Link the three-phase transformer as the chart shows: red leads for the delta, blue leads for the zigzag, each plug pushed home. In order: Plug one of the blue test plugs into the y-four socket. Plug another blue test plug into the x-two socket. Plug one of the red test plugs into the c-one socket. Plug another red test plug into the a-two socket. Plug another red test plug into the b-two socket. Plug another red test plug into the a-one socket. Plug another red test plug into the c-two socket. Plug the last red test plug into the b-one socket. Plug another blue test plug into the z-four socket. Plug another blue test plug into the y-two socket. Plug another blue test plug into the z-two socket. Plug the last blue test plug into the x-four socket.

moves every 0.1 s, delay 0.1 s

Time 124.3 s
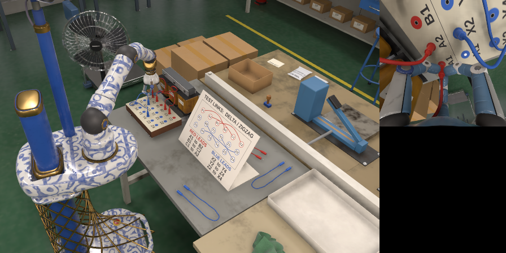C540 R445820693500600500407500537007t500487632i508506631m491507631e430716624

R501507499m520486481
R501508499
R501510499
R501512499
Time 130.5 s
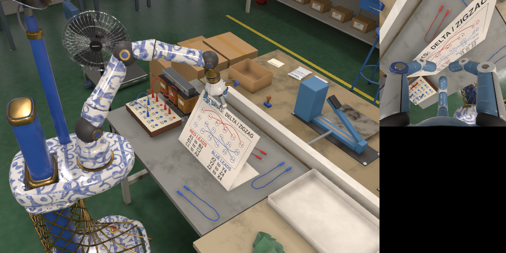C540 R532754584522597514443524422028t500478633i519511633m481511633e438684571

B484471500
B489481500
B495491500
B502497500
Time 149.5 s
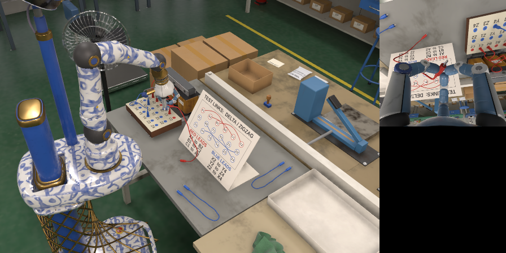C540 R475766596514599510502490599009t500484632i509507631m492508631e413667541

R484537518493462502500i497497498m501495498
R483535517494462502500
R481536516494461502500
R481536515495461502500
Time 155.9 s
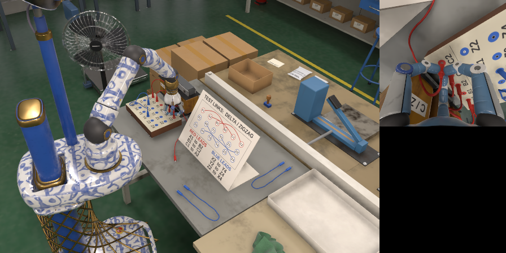C540 R477819648501600501410501544007t500486632i508506631m492507631e443701597

hold
hold
Rt500510494i491494493m510492492
R500503499t500515490i484490486m516489485
R501505499t500518487i481488482m519487481
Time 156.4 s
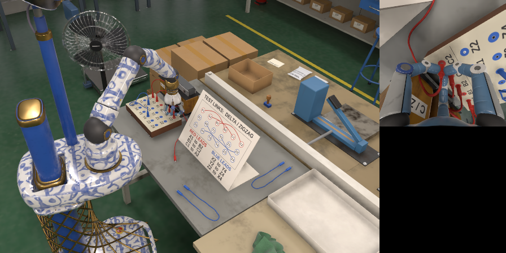C540 R477819648501600500410501544007t500486632i508506631m492507631e443702597

R501507499m520487481
R501509499
R500510499
R500511499m520486481
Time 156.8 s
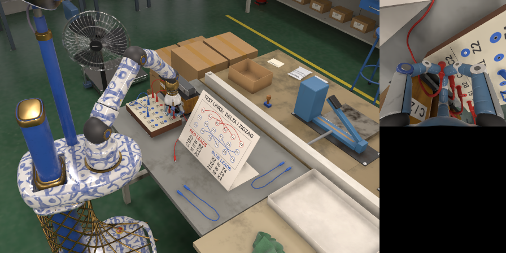C540 R477820648501600500410501544007t500487632i508506631m492507631e443703598

R500512499
R500510499
hold
hold
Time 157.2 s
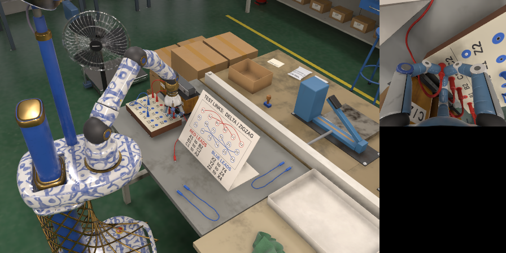C540 R477822648501600500410501544007t500487632i508506630m491507631e444703598

Rt500516489i482488484m519487483
R500508499t500508494i491493492m510492491
R500506499t500497499i504501499m497500499
R500503499t500491501i511505502m490504501
R501497498t500490502i512506503m488505503
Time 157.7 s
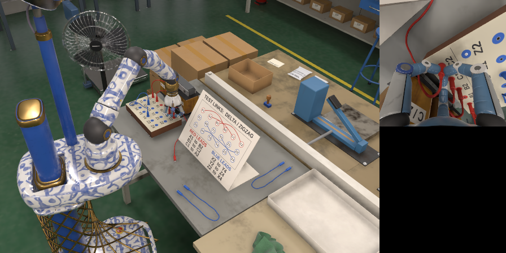C540 R477822648501600500410501544007t500486631i508506630m491507630e444704598

R500489499m488505503
R500480500t500498501i504502502m494503502
R500474500i501500501m499500501
R500468497t500501499m501499500
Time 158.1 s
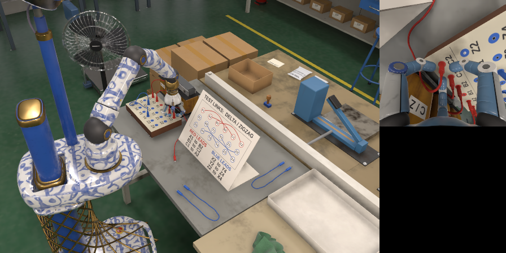C540 R477817648501600500410501544030t500477633i520511633m479512633e442700596

R500464494501499500500
R500467484503496499500
R501475472504493497500
R502488457505490495500m501500500
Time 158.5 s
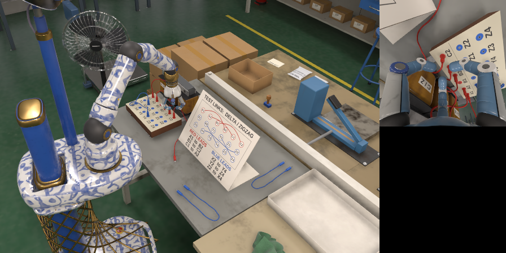C540 R477805645502600502409501542029t500478632i519511633m480511633e440692589

R503499446505488494500
R503509440503486494500
R503514440500485495500
R503519440498485497500e506493479
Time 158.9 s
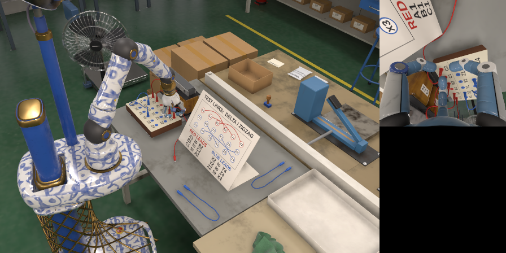C540 R479804621510599511403507524028t500478632i519511633m481511633e439680571

R503523440495486499500e512498484
R503526443493487502500e520504488
R503529446492487504500e526509490
R503532453493489505500e530514495
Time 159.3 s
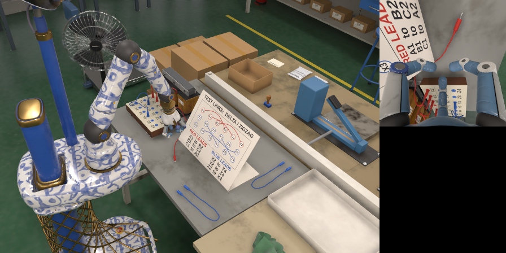C540 R480812600509599508401508506028t500478632i519511633m481511633e443680566

R503533461494491505500e531518499
R502530473495493504500e527519503
R502526484497496503500e520518505
R501518492e513514507
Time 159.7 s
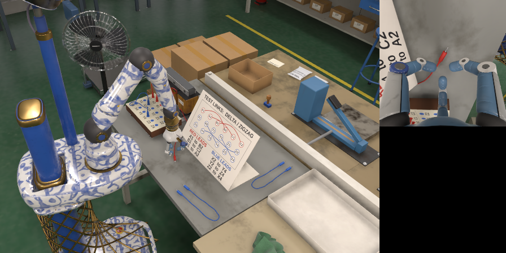C540 R480825583501600500400501491028t500478632i519511633m481511633e456686564

R500511497499500500500e507508506
R499505500e503504504
Re500502502
hold
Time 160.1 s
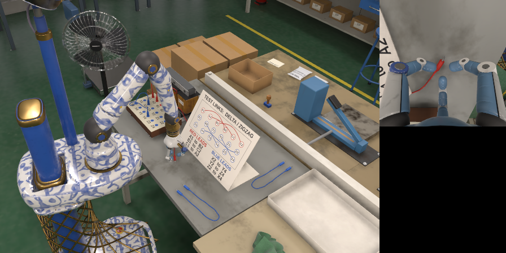C540 R480831581500600499401500490028t500478632i519511633m481511633e460691566

hold
hold
R500502501
R500505503501499500500
R500508504
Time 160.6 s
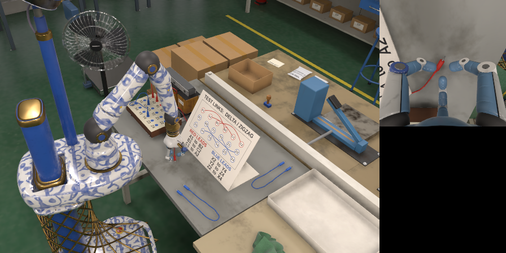C540 R480831582500600499400500490028t500478632i519511633m481511633e460691567

R500509504
R500510502
R500510501
R500509500
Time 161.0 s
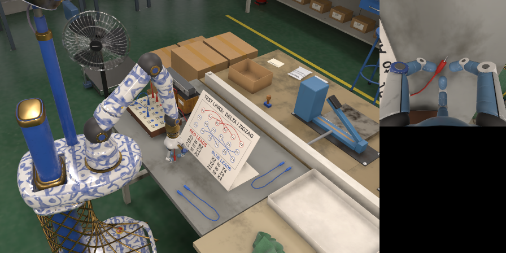C540 R480835583500600500401500489028t500478632i519511633m481511633e462694569

R501506500
hold
R500501499
Rt500502501i497499500m503498500
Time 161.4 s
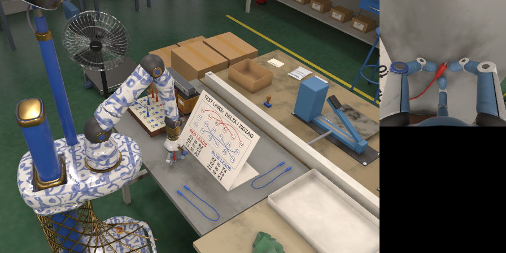C540 R481838583500600500401500489028t500478632i519511633m481511633e464696570

Rt500508501i495498500m505497500
Rt500510501i495497500
Rt500504500i495497500m505497500
Rt500499499i495497499m502499499
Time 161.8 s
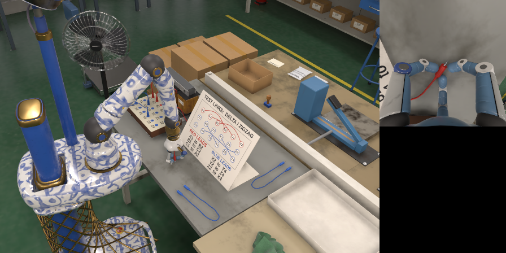C540 R480838583500600500401500489018t500484633i516509633m485509633e464696570

Rt500500498i497498498m503498498
Rt500504497i496497496m504497496
Rt500506497i496497496m505497496
hold
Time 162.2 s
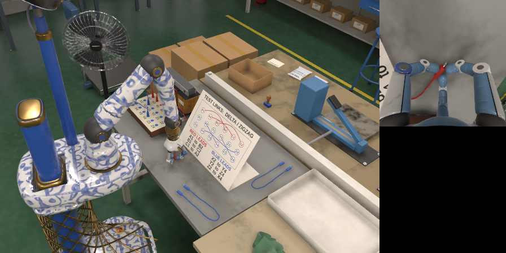C540 R480838583500600500401500489014t500484632i513508632m487507632e464696570

Rm504497498
Rm503496498
Ri497496498
hold
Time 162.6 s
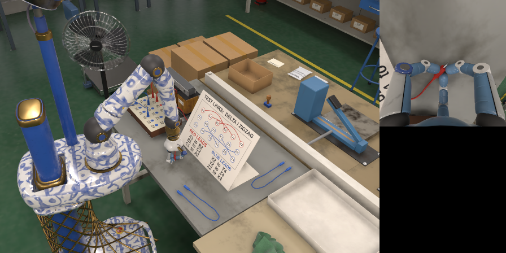C540 R480838583500600500401500489012t500485632i512508631m490508631e464696570

hold
R500498500m501495498
R500496500
R500491500
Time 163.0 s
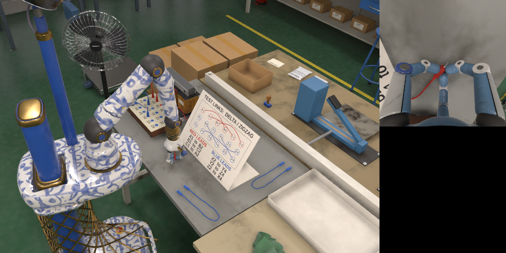C540 R480837583500600500401500489012t500485632i512508632m490508631e464696570

R499485500
R498477502501500500500
R496470505502500499500
R489467511503500497500i499496498
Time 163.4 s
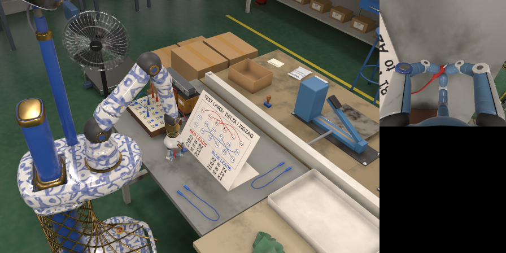C540 R480831583500600500401500489012t500485632i511508632m489507631e460691567

R481468518504500495500
R471473527506500495500
R464479534506501496500
R461486539504501499500
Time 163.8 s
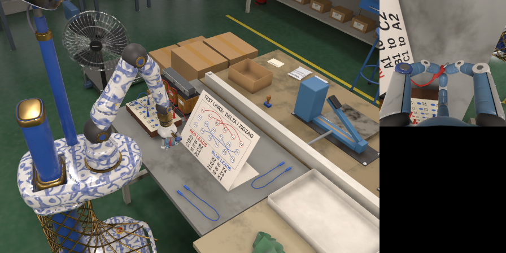C540 R473819591507600506401507490012t500485632i512507632m489507631e446681565

R459492542501500502500e470496521
R462500539497500505500i499496498m501494498
R468507534494501506500
R477513525494501506500
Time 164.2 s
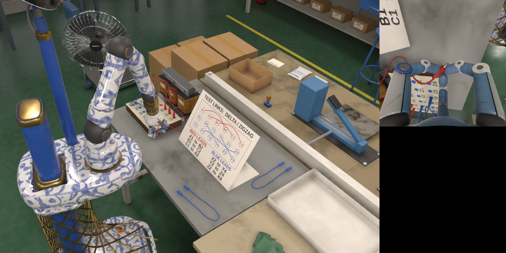C540 R457815607506600507401507491012t500485632i512507632m489507631e434679573

R485515516496500504500
R493513507
R498509502500500501500
R500504500
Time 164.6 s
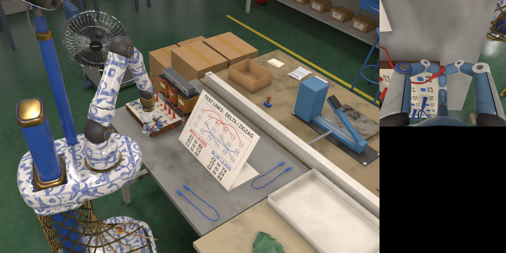C540 R450821614500600500400500491012t500485632i512507631m488506632e433684583

hold
R500500500
Ri500496499m502496497
hold
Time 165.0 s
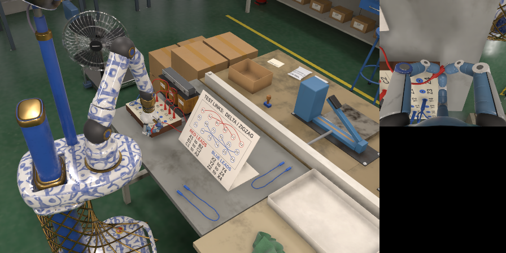C540 R450822614500600501400500491012t500485632i512507631m488506632e434685583

hold
R500504499
R500508499499500500500
R500510499
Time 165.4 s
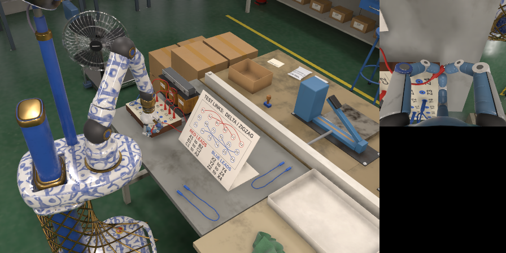C540 R450823614500600501400500491012t500485632i512506631m489506631e435685584

R500510500
R500510500
R499510501500499500500
R499509503500493500500
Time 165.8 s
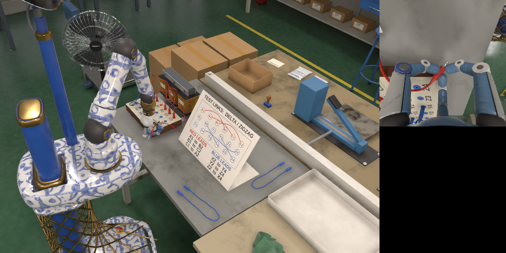C540 R450827614500600500400500491011t500485632i513505631m489506631e436688586

R500506504500486499500i495501498m503496498
R500504505500481499500
R500503507500480500500
R500501506500485500500
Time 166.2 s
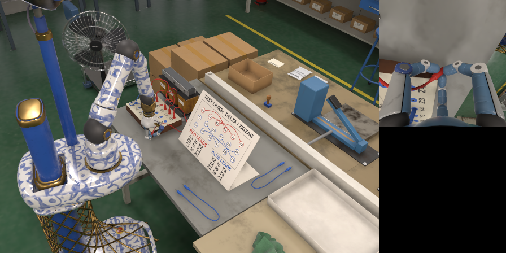C540 R450830615500600500405500468009t500484633i508505629m488505631e439690588

R499500504500491500500i501500500m502496498
R499498501t500506497i499499499m503496498
R500496499
R500489497i497498498m502496499
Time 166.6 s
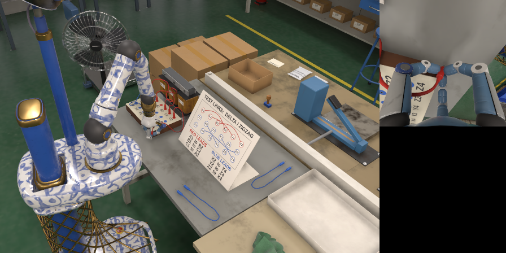C540 R450829616500600500408500461008t500486632i509505630m489505630e439691588

R499481496
R499471496t500503499i499498500m501498500
R500464498
R501459500499501500500t500503498i499498499m502498498e483477473
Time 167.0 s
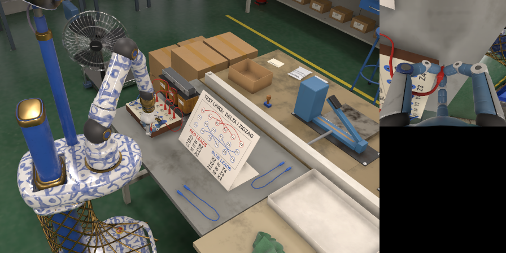C540 R450818615500600501408500461008t500486633i509505630m488506632e436683579

R501458504500502500500i498498498m503497498
R502459514501506499500t500504497i497498497m504497497
R504463525501510498500i497497497
R505469538502514497500
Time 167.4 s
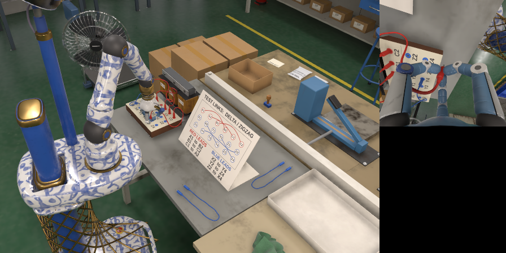C540 R450803618502600501406502467008t500487632i509505630m488506632e430677572

R507475548504518497500
R508481554505521496500
R509485557506522496500
R508489559507523496500
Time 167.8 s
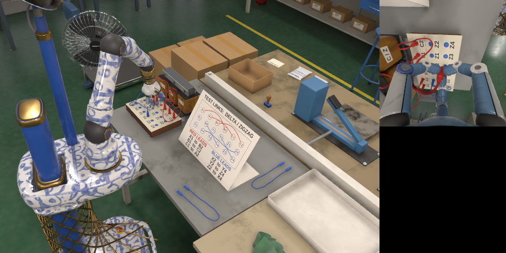C540 R454792642509599505400509497008t500487632i509505630m489506632e426679578

R509493559507523496500
R509498559508522496500e492524536
R508504556508521497500
R506511545507517497500t500505497i497499499m506497496
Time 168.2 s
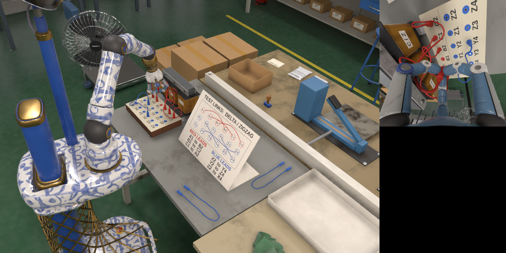C540 R458791663515598510404512526008t500487632i509504630m489506632e425686589

R505518534506513498500
R503525521504507498500
R502529509502503499500
R502531502
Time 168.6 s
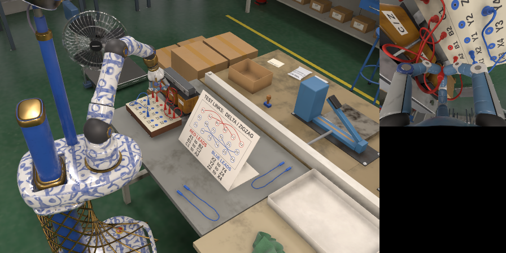C540 R459799676519597512410512542007t500487632i509505630m489506631e424696600

R501531500
R500529500501500500500t500504498m505497497
R500525499t500503498i499499499m504498498
R500518499
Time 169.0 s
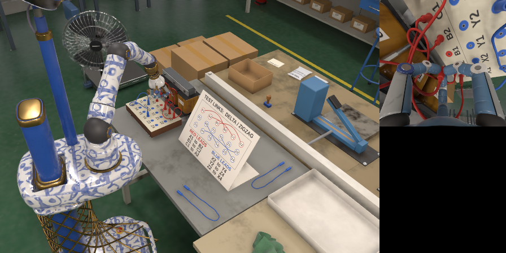C540 R460812676519597513410512542007t500487632i509505630m489506632e425702605

R500511500
Ri498499500
hold
hold
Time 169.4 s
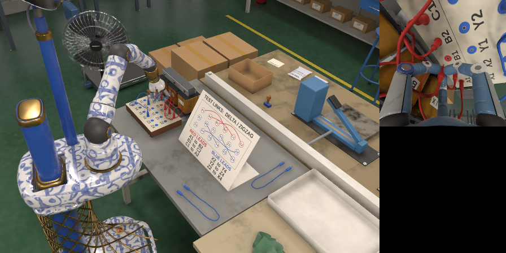C540 R460816676519597513410512543008t500487632i509505630m489507632e426705607

hold
hold
R499504499497500503500
R499507498495500506500
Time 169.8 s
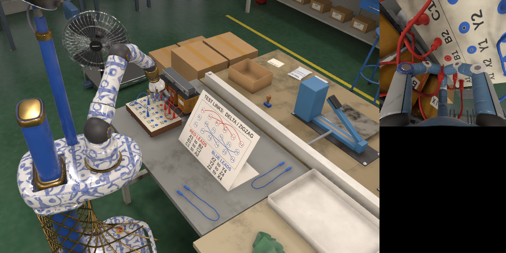C540 R460815676519597513410512542008t500487632i509505631m489507632e426705607

R499511498493500508500
R498512498492500508500t500504498i497498498m505497497
R498511498494500507500t500505498m506496497
R499509499497500506500t500505497m506496496
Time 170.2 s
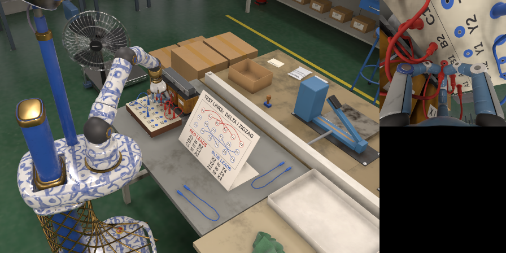C540 R459819675508600504409506542007t500487632i509505631m489506632e431710608

R499506499498500505500
R499504499498500505500t500505497i496498498m507496496
R499504499498500504500
hold
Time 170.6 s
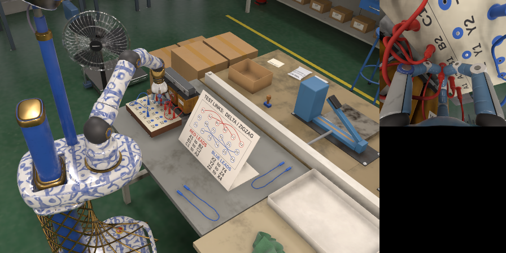C540 R458821675501600501409501542007t500488632i508505631m489506632e435714609

hold
Rt500507496i494497496m509495494
R499503499t500512492i488493490m515491488
R498504499t500517488i482489483m522488481
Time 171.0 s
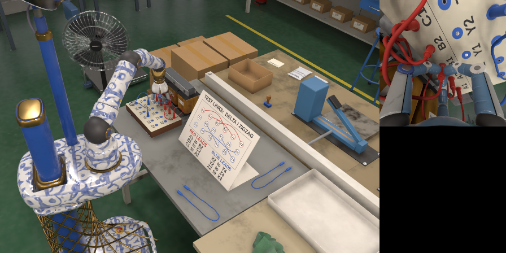C540 R458821675500600500409500542007t500488632i508505631m489506632e436715609

R498506499t500517487i482489482m522487480
R499508499
R499509499
R498510499
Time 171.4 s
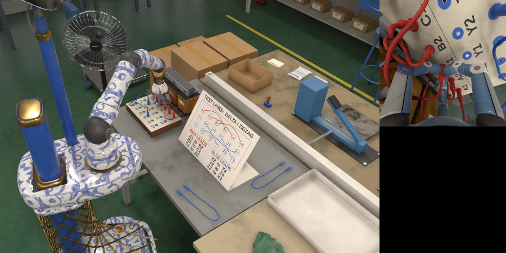C540 R458822675500600500409500542006t500488632i508505630m489506632e436715610

R498512499
R499513499
R499510499
hold
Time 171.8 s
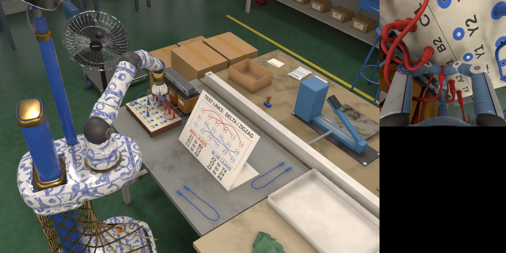C540 R458824675500600501409500542007t500488631i508505630m489507631e436716610

hold
Rt500515489i484490485m520488483
R499506499t500505495i494496494m510494492
R499504499t500494500i506503500m497502499
R499501499t500490501i511506502m492505501
R499495499t500489503i512507504m490506502
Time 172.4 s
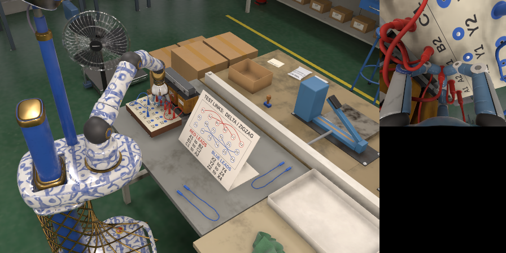C540 R458824675500600500409500542009t500486630i510505629m489506630e436716610

R499488499t500491502m491506503
R500481499t500494501i503502501m493504502
R500474499
R501465499
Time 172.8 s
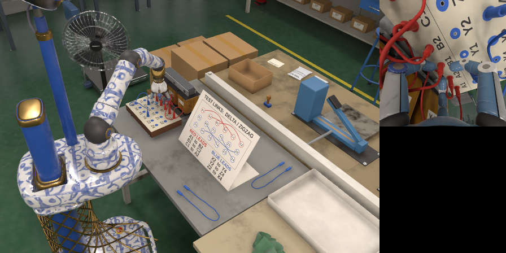C540 R458819674500600500409500542032t500476633i520511633m478512633e436714609

R501460496501501500500m500501500
R503459488502504499500m502500500
R504461478503508499500t500502500m503499499
R507464465506513499500t500503500m503498499
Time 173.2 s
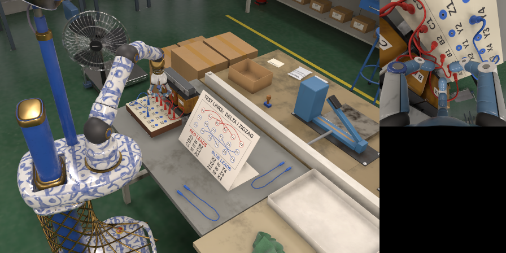C540 R459801670502600503412500547032t500475633i519511632m478513633e433699600

R510469454508517498500
R512475446508520498500t500502500m502499500
R512480442508522498500
R513485439509523499500
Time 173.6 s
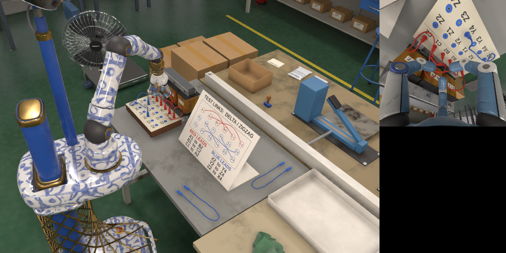C540 R463790652507599513425496566029t500478633i519511632m480511632e430685586

R512489438508523499500
R513493438507523499500
R512496438506523500500
R512500438505523500500
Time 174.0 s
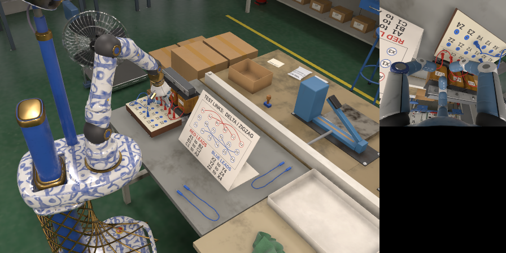C540 R468786627515596522450488586028t500478633i519511632m481511633e424673565

R513503438504523501500
R513506439502523501500
R513509440500523502500
R513512440499523503500
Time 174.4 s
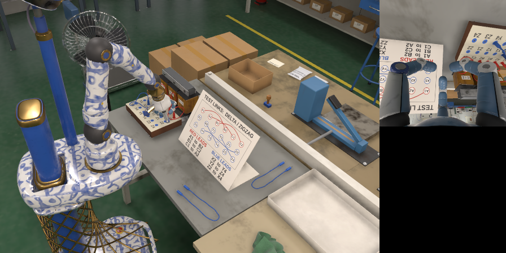C540 R473788601521595522481482597028t500478633i519511632m481511633e419669551

R514515440499523504500
R514518440498523504500
R515521442497523505500
R514524442496522506500
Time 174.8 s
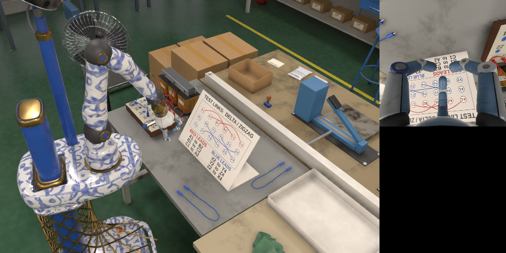C540 R478794577522597514514483597028t500478633i519511632m481511633e419668546

R514526443496521507500e531508513
R514529444497521508500
R514531445497521508500
R514534446497520508500
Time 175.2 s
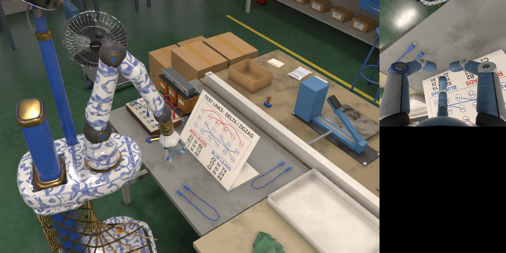C540 R483805554514599506544489589028t500478633i519511632m481511633e432671549

R512536450498519509500
R510538457498516508500
R508538464498513506500
R506533475499509504500
